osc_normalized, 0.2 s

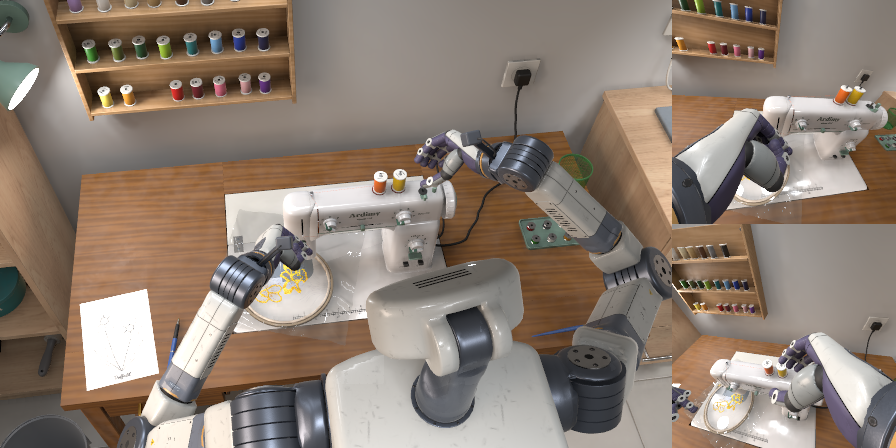R 545 -98 380, 6 64 -77, 100 -9 1, 41, tips 15 19 124, 21 74 126, 4 75 126, -13 76 122, -27 78 109. L 482 133 241, 12 -69 -71, -99 -17 0, 0, tips 22 -44 80, 17 -47 124, 6 -43 74, -10 -40 67, -22 -38 60. Camera -271 192 1402, 57 -9 -82, -13 -99 1

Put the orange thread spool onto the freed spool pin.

[-0.034, -0.031, 0.021, 0.010, 0.004, -0.031, 0.14, 0.000, 0.000, 0.000, 0.000, 0.000, 0.000, 0.000, 0.000, 0.000, 0.000, 0.000, 0.000, 0.000, 0.000, 0.000, 0.000, 0.000, 0.000, 0.000, 0.000, 0.000, 1.00, 0.000, 0.000, 0.000, 0.000, 0.000, 0.000, 0.000, 0.000, 0.000, 0.000, 0.000, 0.000, 0.000, 0.000, 0.000]
